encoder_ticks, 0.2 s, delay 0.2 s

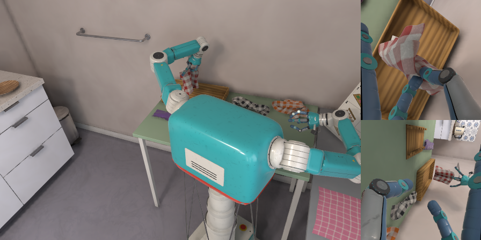R joints 47 48 -40 86 133 -74 -38, 446 -129 166, -27 91 -32, 55 42 72, 32, tips 0 -23 123, 90 0 114, 0 23 123, -96 0 108. L joints 84 83 -76 86 76 -101 -69, 484 562 250, 0 47 -89, -4 88 47, 0, tips 0 7 123, 84 0 118, 0 -6 121, -75 0 122. Torso joints 425. Base. Camera -696 -468 1095, 55 55 -62, 65 -75 -9
2581,2597,1589,3030,3561,1208,1616,32,0,-23,123,90,0,114,0,23,123,-96,0,108,3007,2989,1187,3022,2915,901,1263,0,0,7,123,84,0,118,0,-6,121,-75,0,122,425,0,0,2048

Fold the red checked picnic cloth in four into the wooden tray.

2582,2598,1589,3031,3562,1208,1617,33,0,-24,123,94,0,110,0,22,123,-96,0,108,2993,2977,1166,2862,2879,917,1215,0,0,-24,94,85,0,118,0,32,80,-75,0,122,425,0,0,2048
